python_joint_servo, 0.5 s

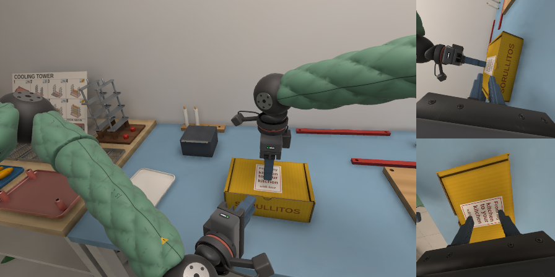R joints 107 35 -119 104 98 -68 -30, 767 -129 912, 1 1 -100, 100 7 1, 55. L joints 84 21 -116 130 -13 -95 22, 623 -101 920, 95 -28 -16, -17 -1 -99, 14. Torso joints 643. Camera 304 -144 1310, 78 30 -55, 30 -95 -9
right.servo_j([1.860, 0.619, -2.079, 1.822, 1.713, -1.181, -0.523])
right.gripper.move(0.055)
left.servo_j([1.464, 0.360, -2.031, 2.273, -0.223, -1.662, 0.379])
left.gripper.move(0.014)
torso.move(0.643)

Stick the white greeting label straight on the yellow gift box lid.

right.servo_j([1.847, 0.616, -2.090, 1.821, 1.703, -1.166, -0.519])
left.servo_j([1.463, 0.360, -2.031, 2.274, -0.223, -1.664, 0.378])
left.gripper.move(0.054)
